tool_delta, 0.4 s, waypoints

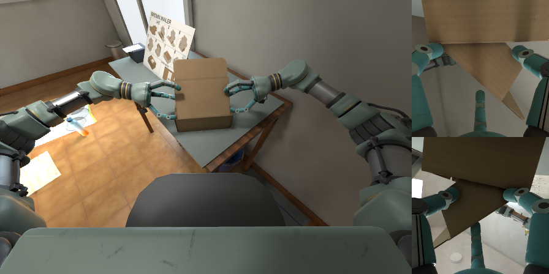R 99 356 454, -91 41 -1, -11 -27 -96, 71, tips 0 -44 147, 38 25 146, -40 13 146. L -122 351 434, 94 32 9, -23 46 86, 106, tips 0 58 147, 57 -34 146, -50 -29 147. Base. Head 0 54. Camera 486, 0 81 59, 100 0 0

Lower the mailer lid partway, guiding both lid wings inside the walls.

R505499503501501500510t500501499i517498501m501506501 L505504509524499506480t500493500i489507502m509506500 B500500500 E499500
